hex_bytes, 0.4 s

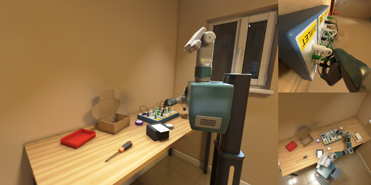R 270 372 1392, -65 48 58, -71 -14 -69, 2, tips 16 34 106, 20 56 107, 7 46 62, -10 44 56, -22 42 50. Base. Camera 453, 0 16 99, 100 -2 0

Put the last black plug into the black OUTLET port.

8477EB81C7F5801806FFF800800800800800800800800800800800800800800800800800800
